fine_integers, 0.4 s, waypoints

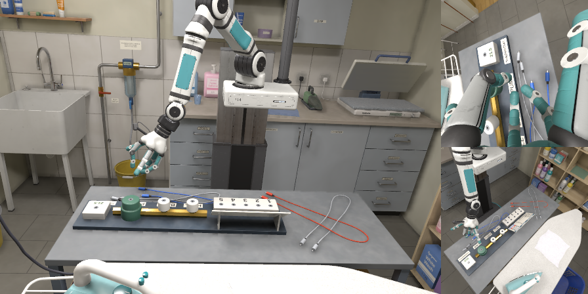R 453 -432 137, 22 -53 -82, -26 78 -57, 26, tips 0 -21 147, 113 -37 129, 12 17 146, -12 17 146, -113 -37 129. Base. Camera 1527 -186 706, -91 5 -40, 3 100 6
45259,-43156,13727,-4829,28300,-8829,2552,0,-2117,14691,11257,-3695,12928,1202,1667,14628,-1204,1666,14628,-11256,-3697,12929,0,0,0

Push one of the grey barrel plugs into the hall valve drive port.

44011,-45203,7833,-1115,29141,-9166,2582,0,-2147,14708,11222,-3668,12879,1205,1691,14629,-1208,1690,14629,-11221,-3668,12880,-14,-11,0
